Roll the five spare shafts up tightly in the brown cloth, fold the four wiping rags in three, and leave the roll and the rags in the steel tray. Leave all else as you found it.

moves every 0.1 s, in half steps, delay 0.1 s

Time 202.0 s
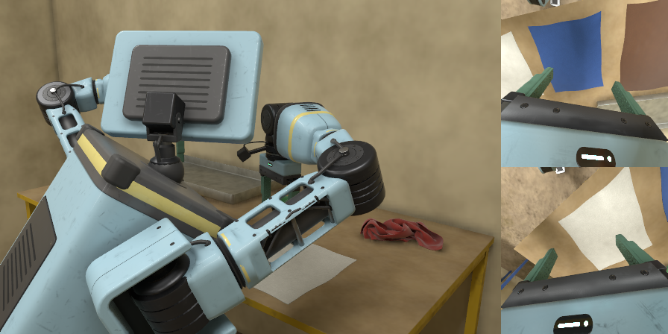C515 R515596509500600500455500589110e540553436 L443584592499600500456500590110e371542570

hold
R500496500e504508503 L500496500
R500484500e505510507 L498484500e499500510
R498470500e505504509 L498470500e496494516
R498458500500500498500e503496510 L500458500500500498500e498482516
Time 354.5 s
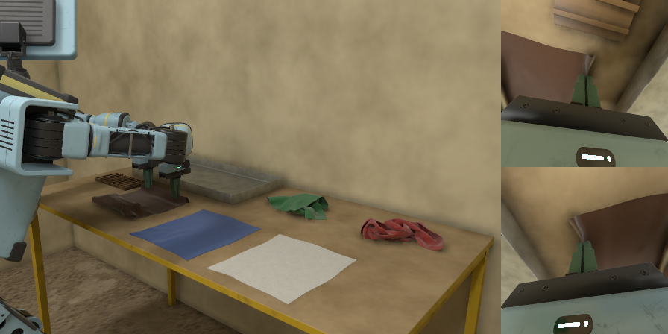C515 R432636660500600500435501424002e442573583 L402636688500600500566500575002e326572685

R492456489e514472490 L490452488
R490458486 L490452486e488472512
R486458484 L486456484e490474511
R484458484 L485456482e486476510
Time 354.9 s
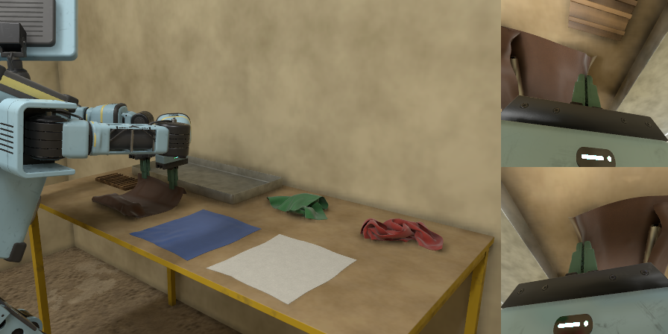C515 R430627657501600500435501424002e445567581 L400625686500600500566500575002e323567688

R485460482 L483458479
R483464481 L483460479
R481466479 L481464477
R479468477 L479466475
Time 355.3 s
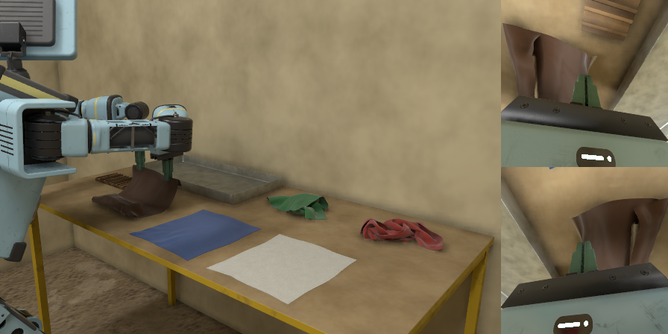C515 R426617652501600500435501424002e447563577 L396616681500600500566500575002e319562691

R477470474 L476468472
R476474472 L474470470
R474476470 L472474470
R472476470 L472474468
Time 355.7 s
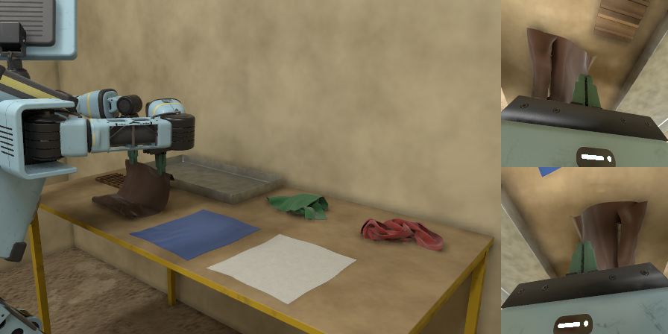C515 R421612647501600500435501424002e449561575 L391610676500600500566499575002e316560692

R472480468 L472476468e483484508
R472482468500500502500 L473480466e485484506
R472486468 L471486463
R470488467 L469488463
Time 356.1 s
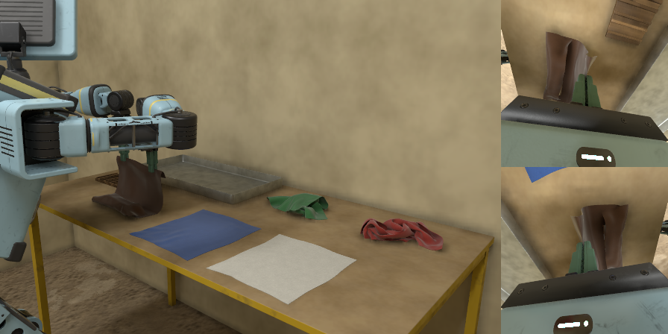C515 R416607640500600501435501424002e451559571 L385605668500600500566499575002e313557694

R469494465 L467490463
R471494465 L469492463
R471496465e506492489 L469496463
R468500467 L469500463
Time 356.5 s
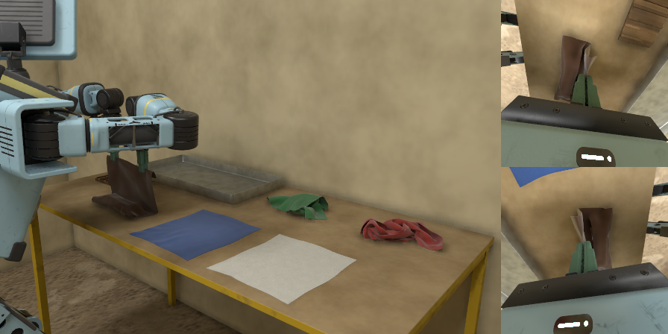C515 R409606633500600500435500424002e452559569 L378603660500600500566499576002e310556695

R470506467 L469506463
R470512467 L469512463
R472516468 L469516465e492502503
R472518468 L471518465
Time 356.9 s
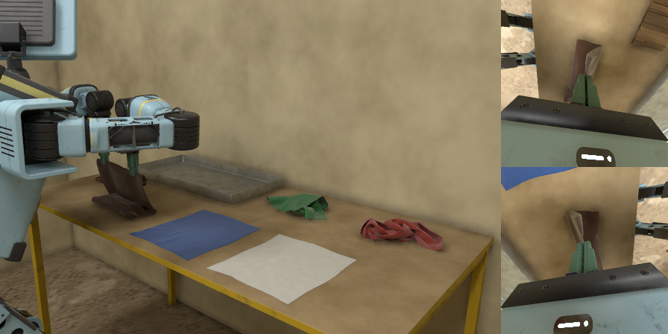C515 R403607626500600500435500424002e453558567 L371605652500600500566499575002e308557695

R472520470 L472522468
R474524472 L472526468
R476528472 L474528470
R477530474 L476532472
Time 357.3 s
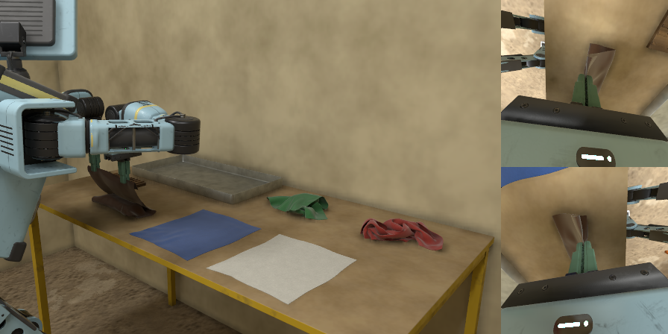C515 R397612619500600500435500424002e453561566 L365610646500600500566499576002e307559696

R479532477 L477536474
R481536477 L479538475
R483536479 L483540477
R485538482e498516500 L483542479
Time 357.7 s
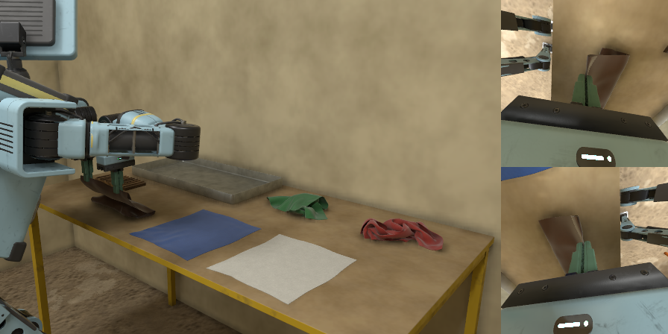C515 R392621614500600500435500424002e453567565 L360619639500600500566500575002e307565695

R488534486 L486538484
R490530488 L488534488
R493522493 L493524491
R497516495 L495516495
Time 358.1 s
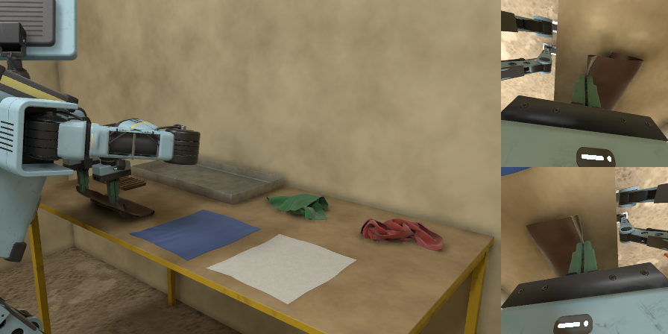C515 R390627611500600500435500424002e453569565 L358625637500600500566500575002e307569695

hold
hold
L500500500
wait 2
R498502498 L500502500
R496504497 L498504498e502496500
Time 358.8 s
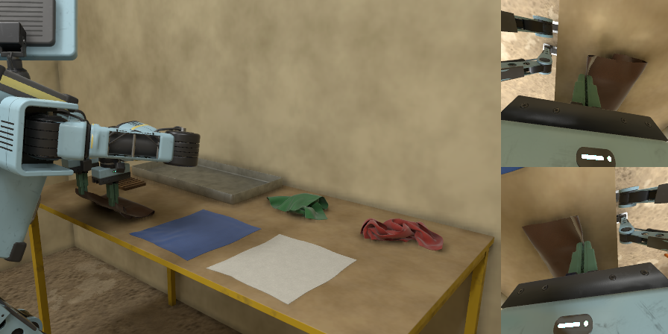C515 R390628611500600500435500424002e453571565 L357627636500600500566500575002e307570695

R495508495 L497508495
R495510493 L497510495
R495512493 L495514495
R495512493 L495514493
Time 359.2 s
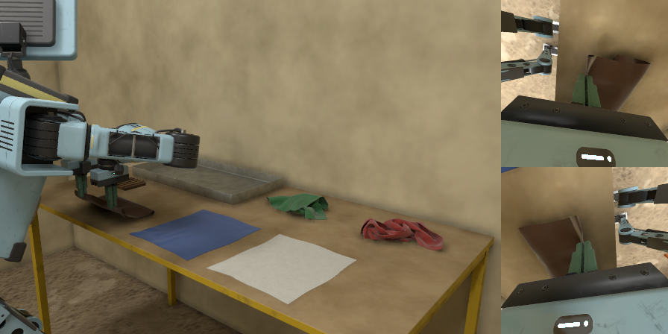C515 R389630610500600500435500424002e453572565 L357629636500600500566500575002e307571695

R495512493 L495514495
R495512495 L497514495
R496514497 L496516497
R496514497 L498516498
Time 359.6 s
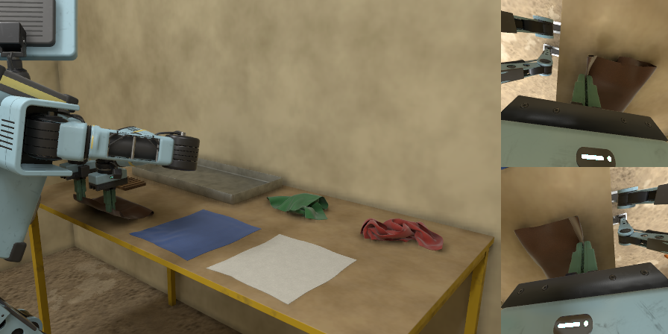C515 R388632609500600500435500424002e452574565 L356632634500600500566500575002e307573694

R496514497 L498516498
R498512498 L498514498
R498510498 L500510500
R498506498 L500506500
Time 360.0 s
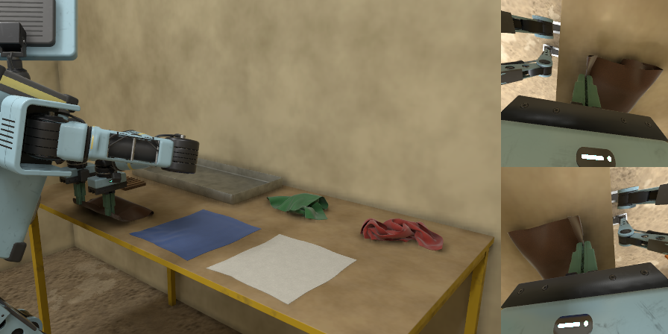C515 R388635608500600500435500424002e452576565 L355635634500600500566500575002e307575694

hold
hold
L500500500
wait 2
R500504500 L500504500
R500506500 L500506500
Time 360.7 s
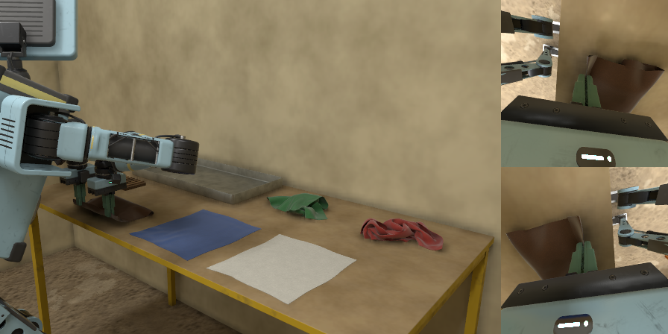C515 R387636608500600500435500424002e452576565 L355636634500600500566500575002e307575694

R500510500 L500510500
R500512500 L500512500
R500512500 L500512500
R500508500 L500508500
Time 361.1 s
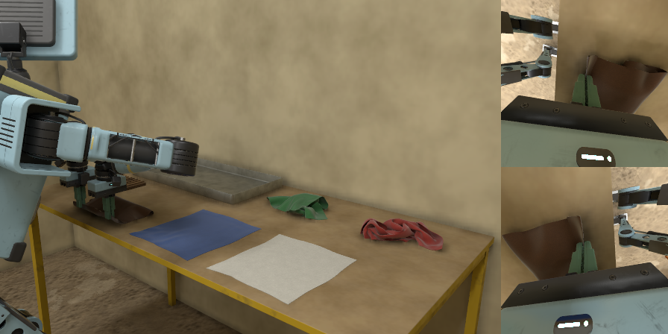C515 R387638608500600500435500424002e451577564 L355638634500600500566500575002e306576694

hold
hold
hold
R500500500500500500510 L500500500500500502510
R500500500500500500506 L500500500500500500506
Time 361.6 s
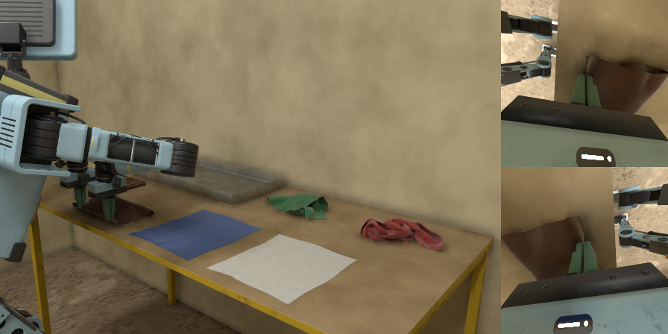C515 R387639608500600500435500424002e451578564 L355638634500600500566500575002e306577693

R500500500500500500512 L500500500500500500513
hold
hold
hold
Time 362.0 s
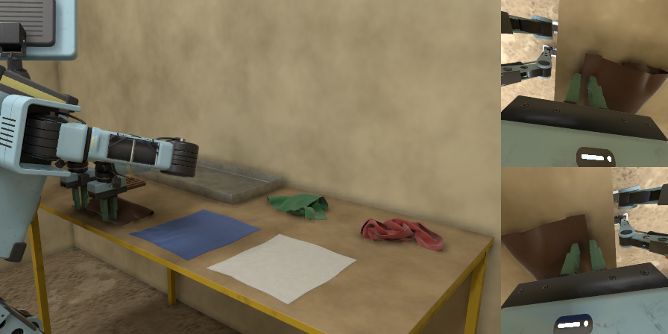C515 R387639608500600500435500424021e451578564 L355639634500600500566500575021e306577693

R500500500500500500516 L500500500500500500517
hold
hold
hold
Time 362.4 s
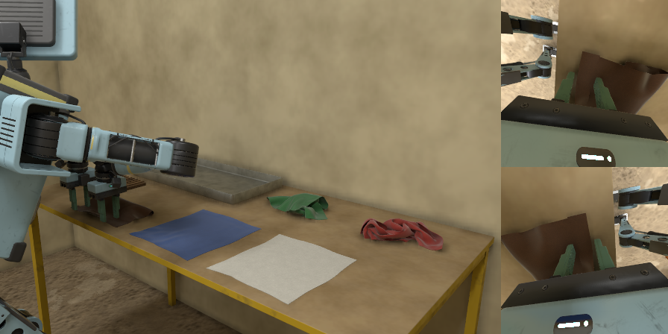C515 R387639608500600500435500424037e451578564 L355639634500600500566500575038e306577693

R502498500500500500513 L502498500500500500512
R502492500 L502492500
R502482502500500500506 L502482502500500500506
R502472502 L502472502
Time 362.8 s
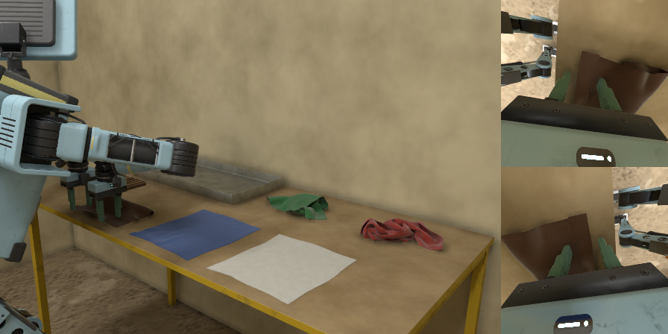C515 R388638608500600500435500424050e452577564 L355638634500600500566500575050e307577693

R503464507500500500505 L505466505500500500505
R506464511 L509464507
R511470520500500500506 L518470513500500500507
R516478531 L529478520
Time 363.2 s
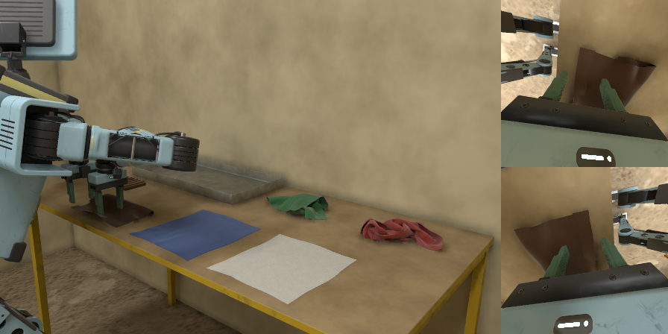C515 R388631609500600500435500424061e452574565 L356631635500600500566500575061e307573694

R520484541500500500508e498480514 L538482528500500500507e508478501
R523486550 L542486530
R523488550500500500507 L544488531500500500507
R521490548 L544490531
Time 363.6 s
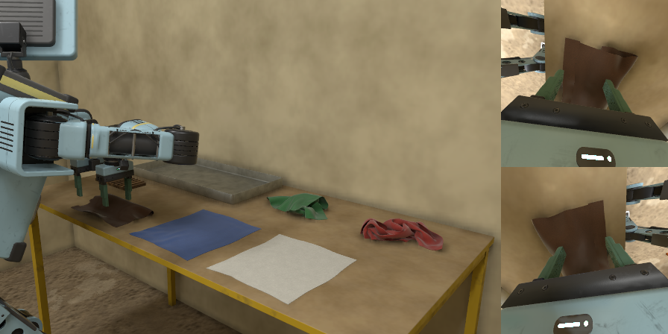C515 R392627618500600500435500424075e452570568 L364627641500600500566500575075e309569694

R519492539 L537490526
R514494528 L526492518
R508496515 L515496510
R503498507
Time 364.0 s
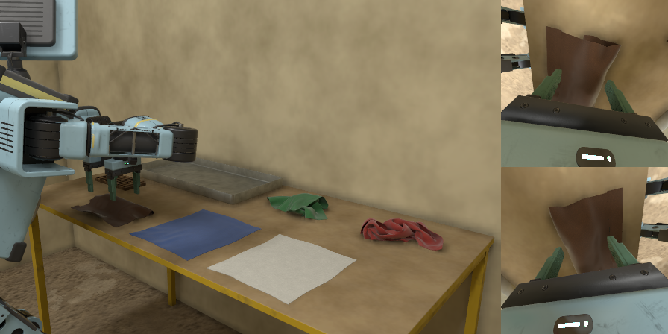C515 R396625626500600500435500424082e451568570 L372625646500600500566501576082e311568694

R500500502500500500503 L502500500500500498503
R500500500
hold
hold
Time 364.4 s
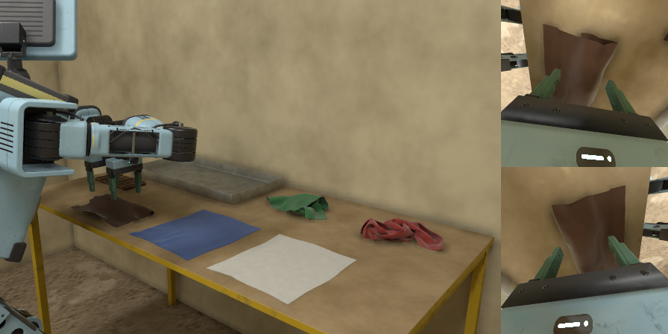C515 R396625627500600500435500424085e450568571 L372625646500600500566500575085e311567693

hold
R500506502 L502504502
R501512504 L504512503
R503520507 L505520505
R504526511 L507526505
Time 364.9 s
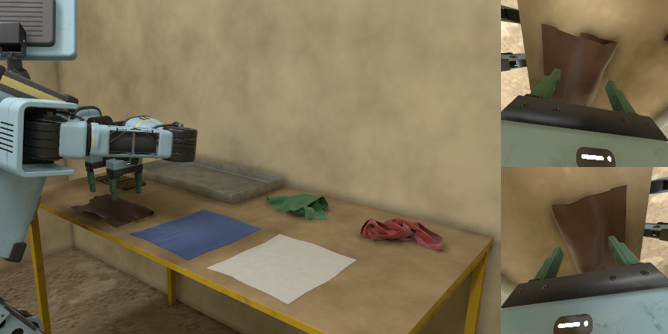C515 R397626627500600500435500424085e450569571 L373626647500600500566500575085e311568693

R504528511 L509530507
R505526509 L509528507
R503524505 L506522503
R502520502 L502520500
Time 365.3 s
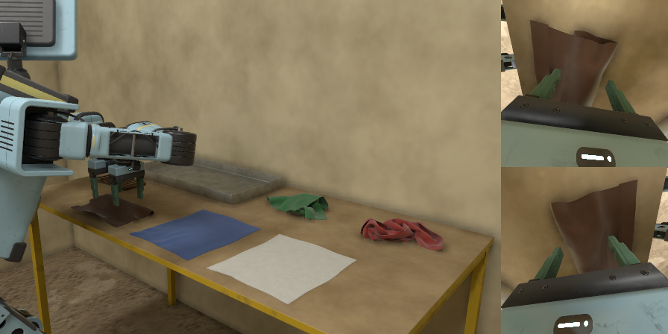C515 R398632629500600500435500424085e449572571 L375632648500600500566500575085e312571693

R500516502 L500518500
R500516502 L500516502
R500516500 L500514500
R500516500 L500516500
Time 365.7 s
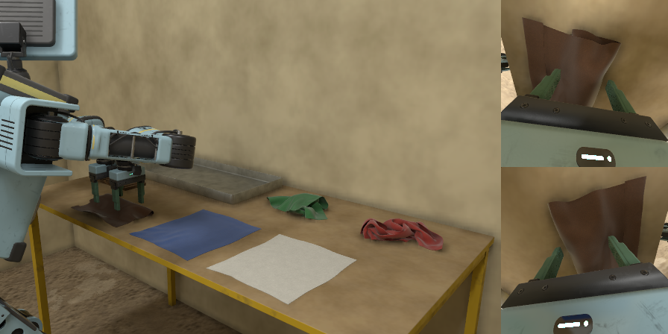C515 R398636630500600500435500424085e449574571 L375635648500600500566500575085e312573692

R500516500 L500516500
R500514500 L500514500e502500498
R500510500 L500510500
R500506500 L500506500
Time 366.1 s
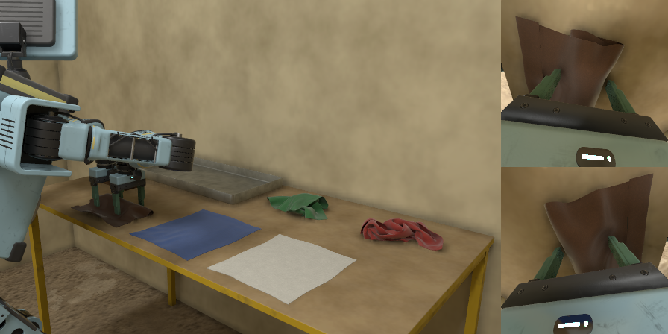C515 R398639630500600500434500424085e449576571 L375639648500600500566500575085e312575692

hold
hold
L500500500
hold
R500500500500500500497 L500500500500500500497
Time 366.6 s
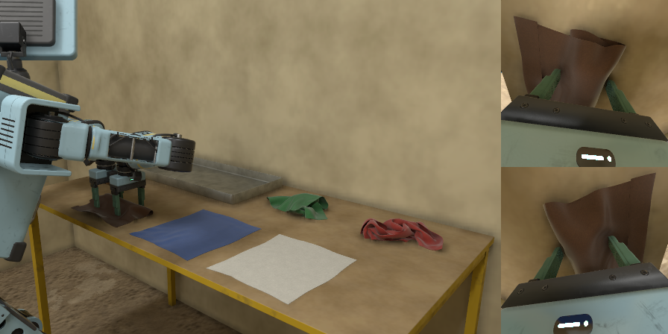C515 R398640630500600500435500424085e448576571 L375640648500600500566500575085e312575692

hold
R500500500500500500497 L500500502500500500497
R502500500 L502500502
R502500502500500500497 L502500502500500500497
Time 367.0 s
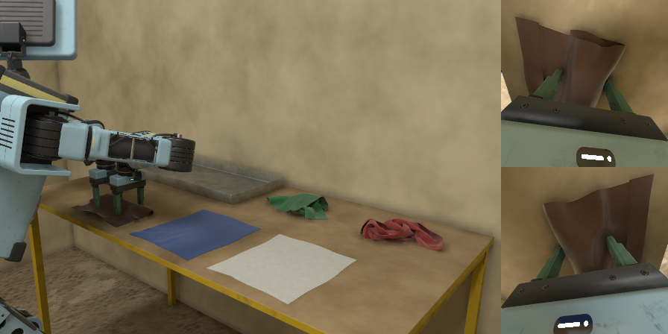C515 R398640630500600500435500424079e448576571 L375640648500600500566500575079e312575692

L502500502
R502500502500500500497 L502500502500500500497
L502500502
R502500502500500500497 L502500500500500500497
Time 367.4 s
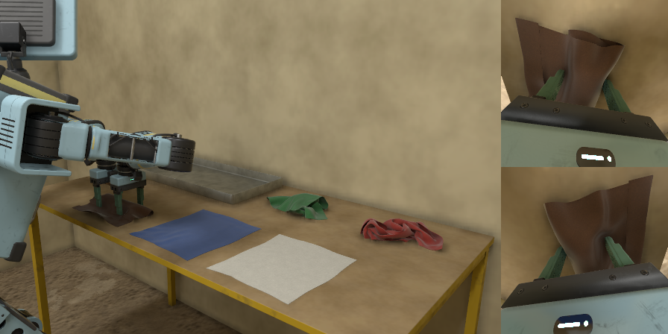C515 R398640630500600500434500424073e448576571 L375640649500600500566500575073e312575692

R502500502 L502500502
R502500502500500500497 L502500502500500500497
R502500502 L502500502
R502500502500500500497 L504500503500500500497
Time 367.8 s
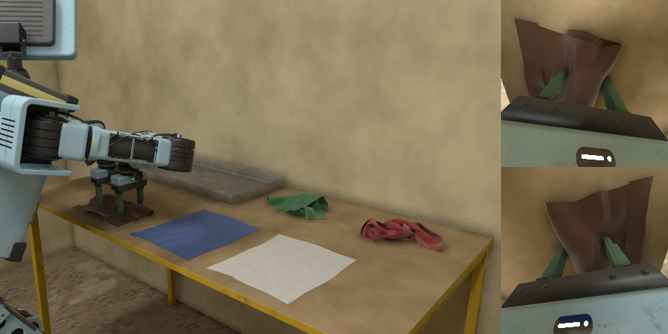C515 R398640631500600500434500424067e448576571 L376640649500600500566500575067e312575692

R502500502
R502500502500500500497 L502500502500500500497
R502500502
R502500502500500500497 L502500502500500500497
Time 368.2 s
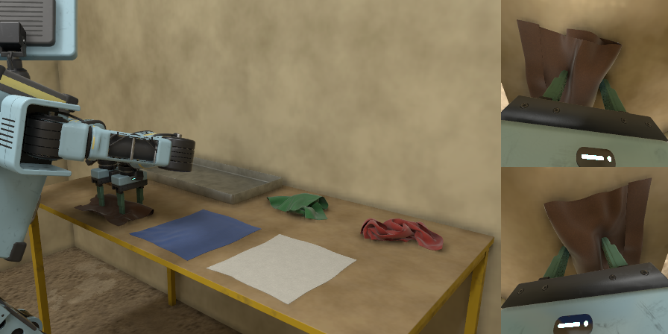C515 R399640631500600500434500424062e448576572 L376640650500600500566500575061e312575692

hold
R500502500500500500497 L500500500500500500497
hold
R500500500500500500497 L500500500500500500497
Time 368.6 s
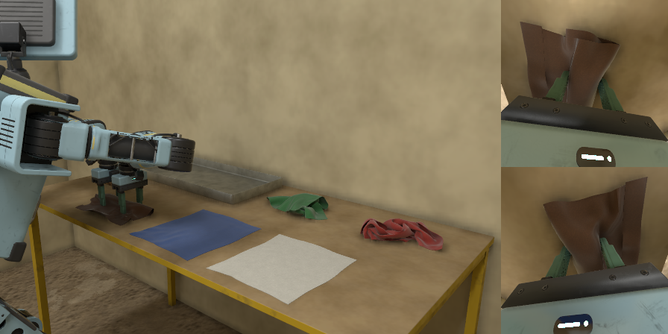C515 R399640631500600500434500424056e448576572 L376640650500600500566500575055e312575692

hold
R502500500500500498497 L500500500500500500497
hold
R500500500500500500497 L500500500500500500497
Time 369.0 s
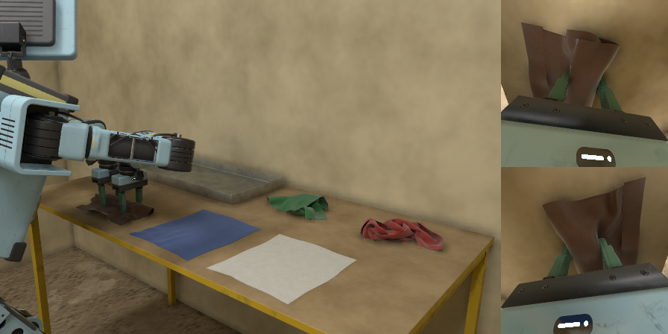C515 R399640631500600500435500424052e448576572 L376640650500600500566500576051e312575692

hold
R502500500500500500497 L500500500500500500497
hold
hold
R500500500
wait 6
R500500500502500500497
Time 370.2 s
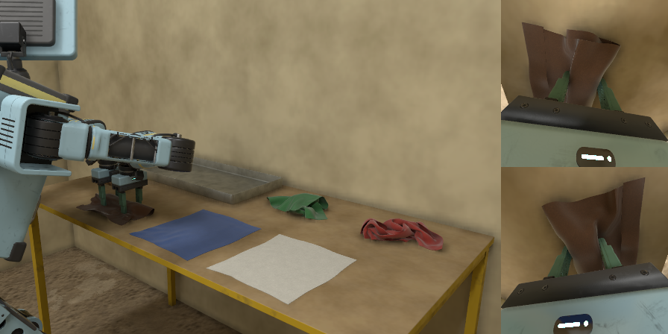C515 R399640631500600499434499424050e448576572 L376640650500600500565500576050e312575692

Re502492502
hold
hold
hold
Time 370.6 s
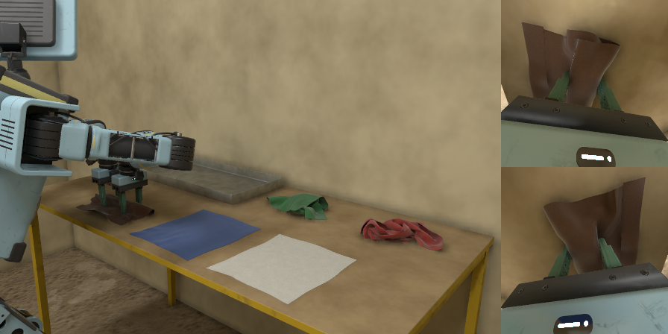C515 R399640631500600500434500424050e449575572 L376640650500600500565500576050e312575692

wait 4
L500498500
R502498502
R502494502 L500494500
R502490500 L500488500
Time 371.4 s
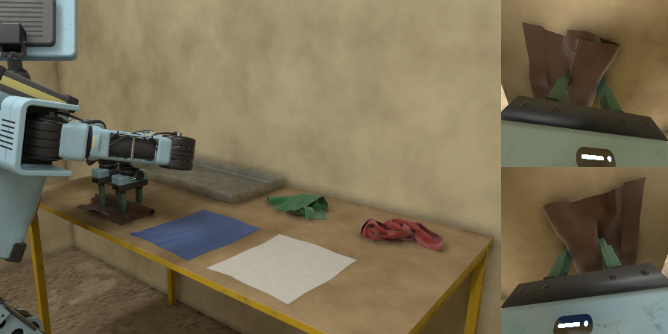C515 R399640631499600500435500424050e449575572 L376639650500600500565500576050e312575692

R502484500 L502484500
R502482502 L502482502
R503478505 L503480505
R505476507 L503476505
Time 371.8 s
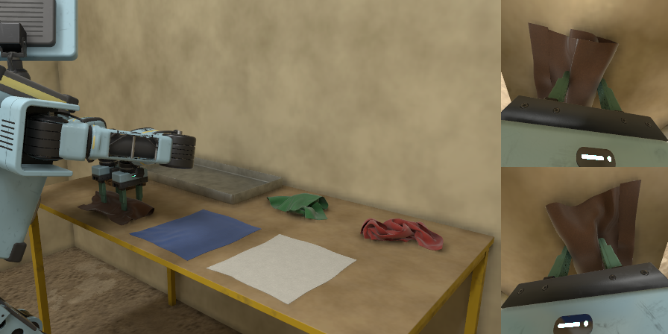C515 R399637632499600500435500424050e449574572 L377637650500600500565500576050e312574692

R505472507 L505470507
R505472507 L505470507
R507472509 L507472507
R509474509 L509474509
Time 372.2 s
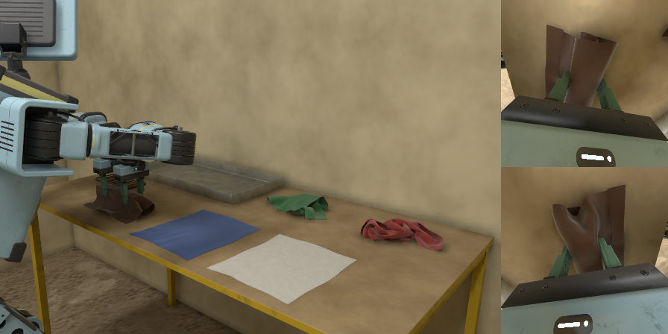C515 R400631633500600500435500424050e449571572 L378631652500600500565500576050e313571693

R512472514 L512472514
R516474516 L514474516
R517474521 L517474519
R521474523 L519474523e510478497
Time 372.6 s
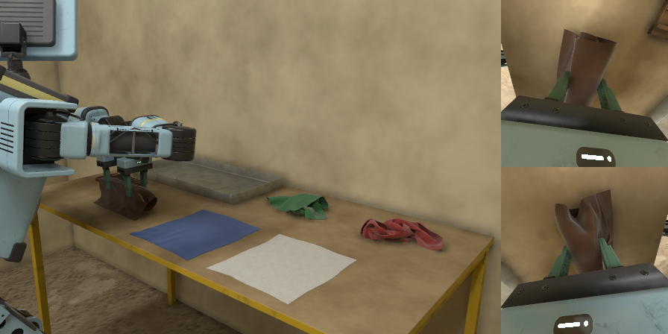C515 R403626636499600500435500424050e449569573 L381626655500600500565500576050e313568693

R521472523500500498500 L521472523
R521474523 L521472523
R521474523 L519474523
R521474523 L521474523
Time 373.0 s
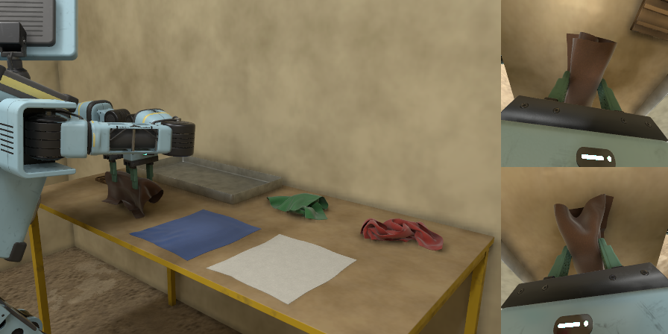C515 R408621641500600500435500424050e449565575 L385620660500600500565500576050e315564692

R521472525 L521474525
R521474523 L519474523
R519476521 L517474521
R517480519 L515478518
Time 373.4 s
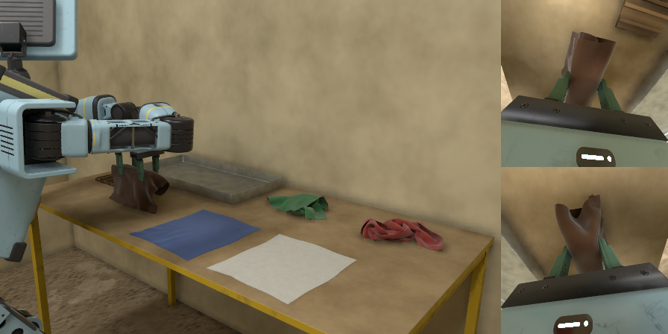C515 R412615646500600500435500424050e448563577 L390615665500600500565500576050e317562692

R512484514 L510484514
R507490507 L505490507
R504494503 L502494502
hold
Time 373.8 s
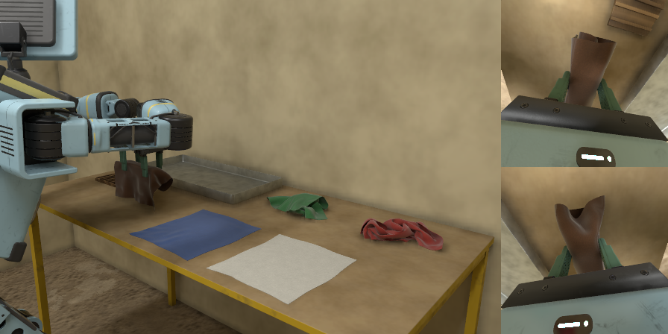C515 R414613649500600500435500424050e447561578 L392613668500600500565500576050e318560691

hold
hold
hold
hold
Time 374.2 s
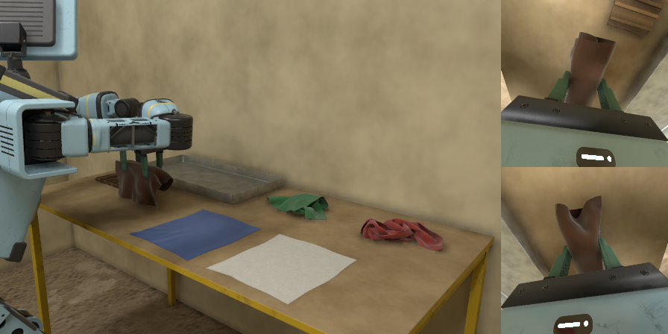C515 R414613649500600500435500424050e447561578 L392613668500600500565500576050e318560691

hold
hold
hold
hold
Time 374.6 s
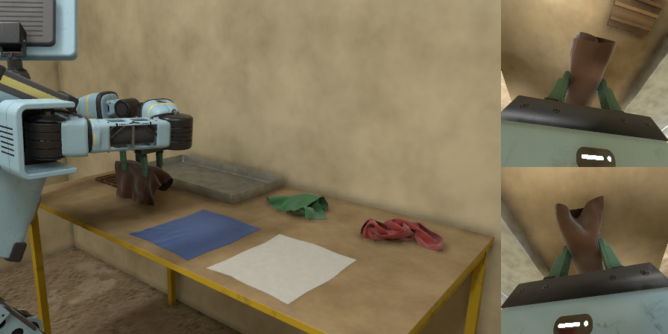C515 R414613649500600500435500424050e447561578 L392613668500600500565500576050e318560691

hold
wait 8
R498500498 L496500497
R497504495 L495504495
R491508491 L491508491
